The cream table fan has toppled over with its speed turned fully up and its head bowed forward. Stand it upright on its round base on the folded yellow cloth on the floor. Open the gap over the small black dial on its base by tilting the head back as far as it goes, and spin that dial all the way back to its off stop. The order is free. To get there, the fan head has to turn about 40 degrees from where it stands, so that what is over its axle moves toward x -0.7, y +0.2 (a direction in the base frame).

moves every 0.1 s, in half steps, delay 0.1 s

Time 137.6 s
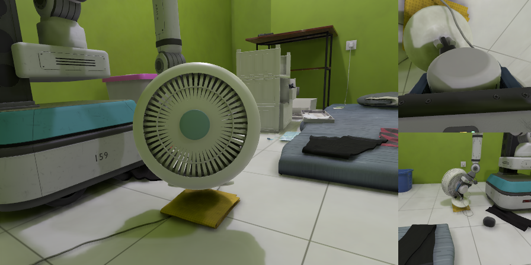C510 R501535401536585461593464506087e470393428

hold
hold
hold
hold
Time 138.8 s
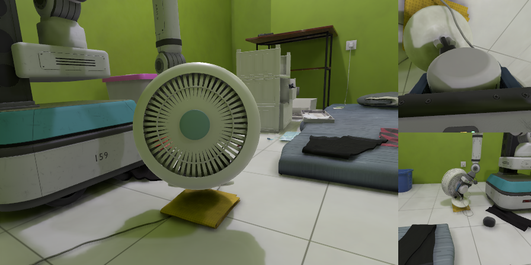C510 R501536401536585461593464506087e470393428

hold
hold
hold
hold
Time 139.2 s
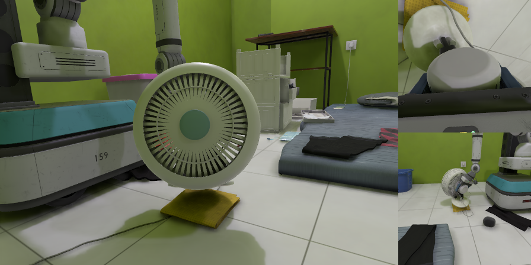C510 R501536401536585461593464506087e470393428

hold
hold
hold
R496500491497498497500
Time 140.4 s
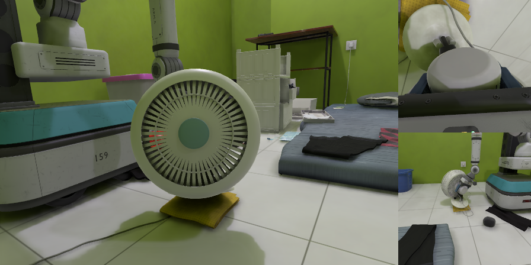C510 R501538399538584462592462507087e470396424

R497528503494500501500
R498528505491500500500
R497528508487500501500
R497530508486500502500
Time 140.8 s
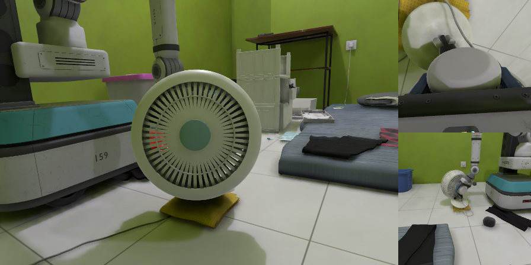C510 R501539398538584460592462507087e470397425

R494532507483500501500
R494534507481498502500
R495534509477498504500
R494536507476500505500
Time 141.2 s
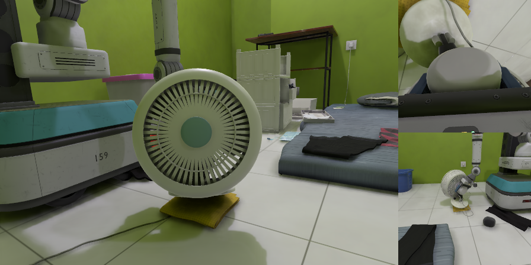C510 R501539398538580453592462511087e473400428

R494538507476500505500
R494540505476500505500
R494540505476500505500
R494540507476500505500
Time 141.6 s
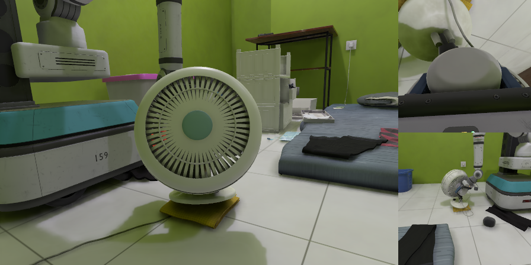C510 R501540398538572442592464516087e476406433

R494540507477500506500
R493536510478500506500
R495530509482500504500
R495520504496500500500
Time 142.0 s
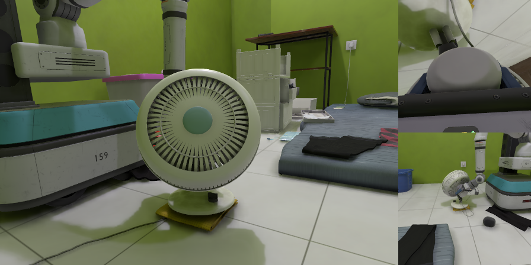C510 R501542399536563431593470521087e479413439

R493504494507500497500
R494492492510500498500
R496482495511500499500
R497478497
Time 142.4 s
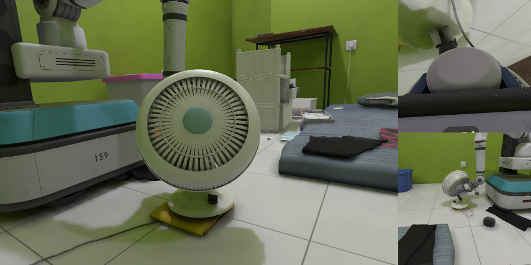C510 R501542398537566434593468520087e478409436

R500474496
hold
hold
hold
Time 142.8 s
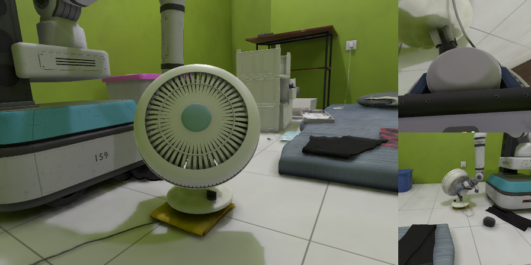C510 R501539398536568436593468519087e477406435

hold
hold
hold
hold
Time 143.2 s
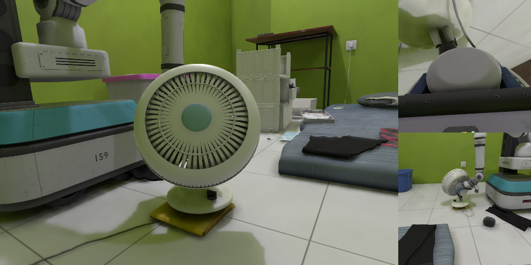C510 R501539398536568436593468519087e477406435

hold
hold
hold
hold
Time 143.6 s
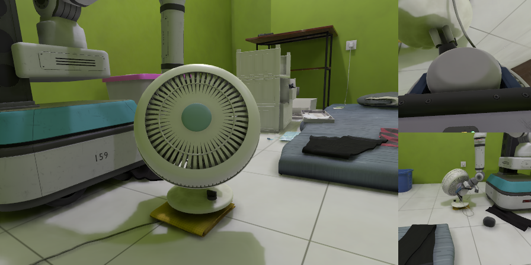C510 R501539398536568436593468519087e477406435

hold
hold
hold
hold
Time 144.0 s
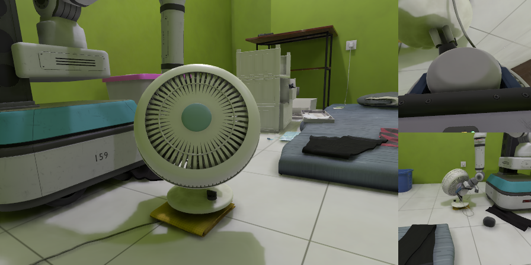C510 R501539398536568436593468519087e477406435

hold
hold
hold
hold
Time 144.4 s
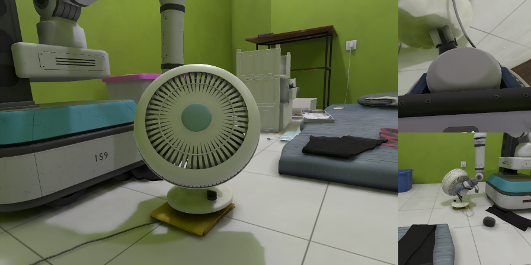C510 R501539398536568436593468519087e477406435

hold
hold
hold
hold
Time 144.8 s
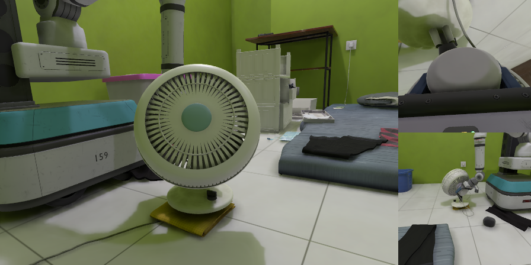C510 R501539398536568436593468519087e477406435

hold
hold
hold
hold
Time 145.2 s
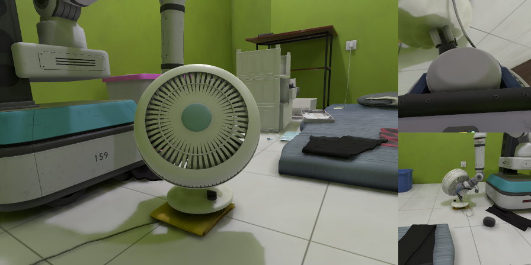C510 R501539398536568436593468519087e477406435

hold
hold
hold
hold
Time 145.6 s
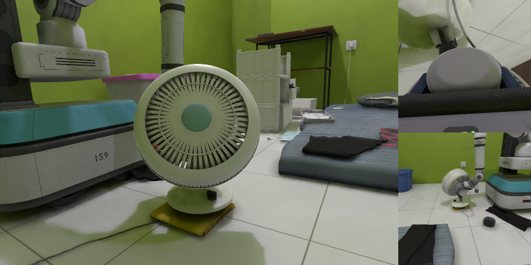C510 R501539398536568436593468519087e477406435

hold
hold
hold
hold
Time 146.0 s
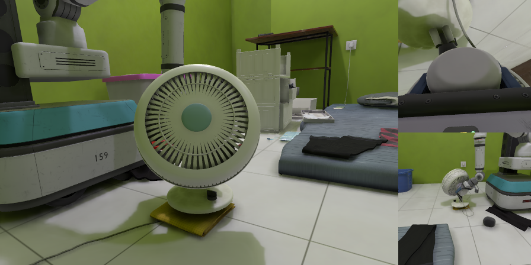C510 R501539398536568436593468519087e477406435

hold
hold
hold
hold
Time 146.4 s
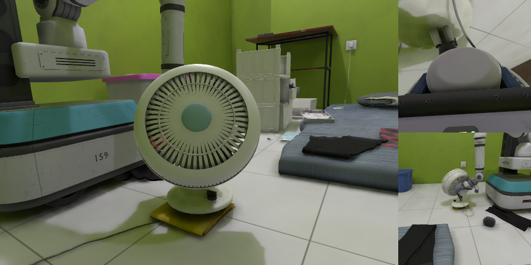C510 R501539398536568436593468519087e477406435

hold
hold
hold
hold
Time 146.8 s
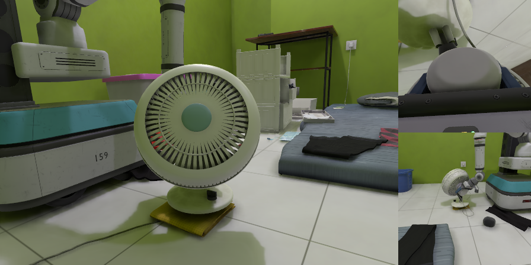C510 R501539398536568436593468519087e477406435

hold
hold
hold
hold
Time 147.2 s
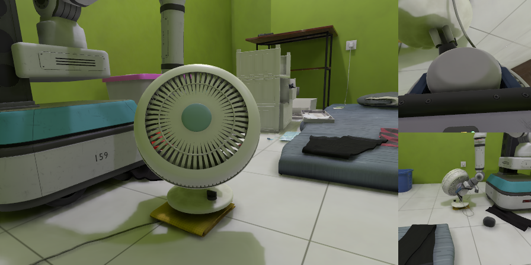C510 R501539398536568436593468519087e477406435

hold
hold
hold
hold
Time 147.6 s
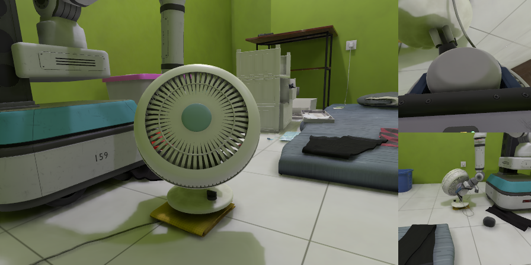C510 R501539398536568436593468519087e477406435

hold
hold
hold
hold
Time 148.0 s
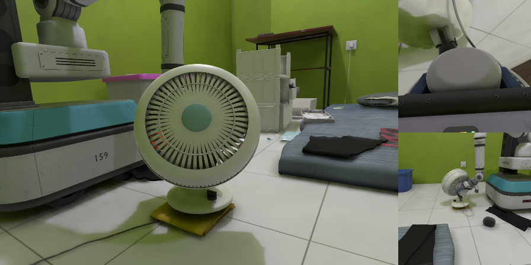C510 R501539398536568436593468519087e477406435

hold
hold
hold
hold
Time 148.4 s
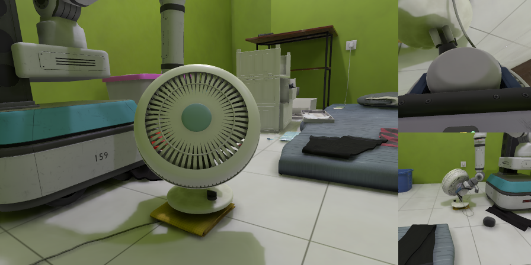C510 R501539398536568436593468519087e477406435

hold
hold
hold
hold
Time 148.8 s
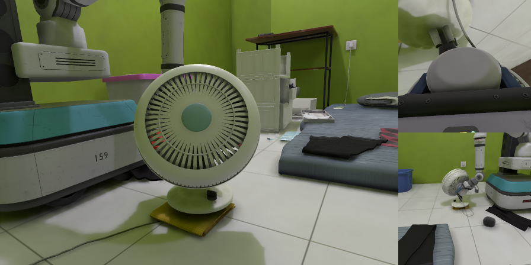C510 R501539398536568436593468519087e477406435

hold
hold
hold
hold
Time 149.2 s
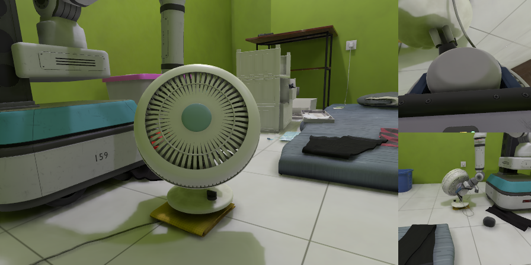C510 R501539398536568436593468519087e477406435

hold
hold
hold
hold
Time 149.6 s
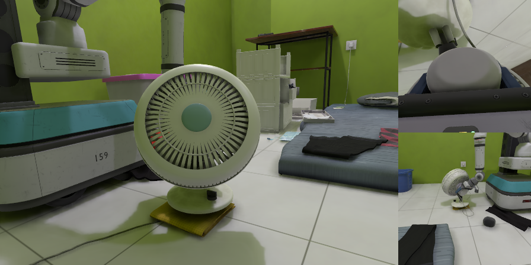C510 R501539398536568436593468519087e477406435

hold
hold
hold
hold
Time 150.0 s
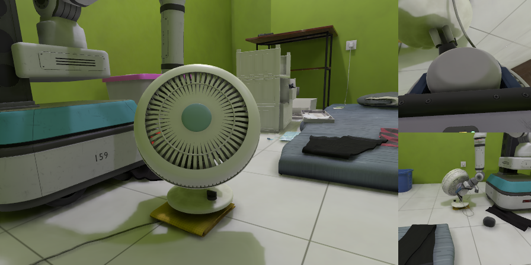C510 R501539398536568436593468519087e477406435

hold
hold
hold
hold
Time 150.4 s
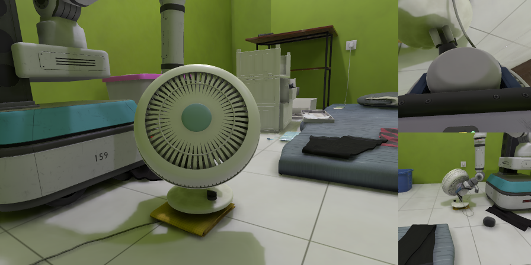C510 R501539398536568436593468519087e477406435

hold
hold
hold
hold
